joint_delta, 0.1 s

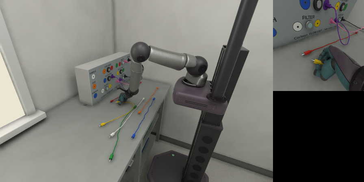R joints -36 76 -32 103 21 -22 81, 583 11 836, 38 23 -89, 53 -85 0, 6, tips 18 31 106, 18 60 108, 6 43 74, -10 40 66, -21 39 59. Torso joints 818. Base. Camera 74 862 1455, 34 -82 -45, -92 -40 4

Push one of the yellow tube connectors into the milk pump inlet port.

R500503501499500500500494t501509495i502491494m500500498r500500500l500500500 B500500500
